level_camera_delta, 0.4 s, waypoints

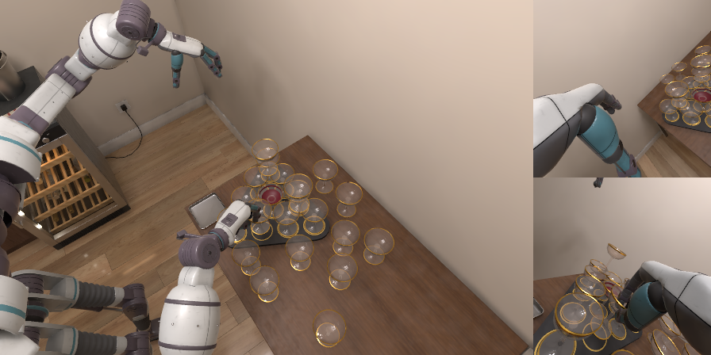R -161 978 535, 26 90 35, 54 -44 72, 0, tips 22 45 152, 30 65 153, 5 65 154. L -306 717 926, 0 100 0, -96 0 -29, 119, tips 21 13 152, 30 -130 154, 6 -130 154. Camera 1123, -9 81 58, 99 11 0

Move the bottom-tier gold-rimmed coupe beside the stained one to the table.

R519403488500502500501t502525490i499485493m501490495 L500500500
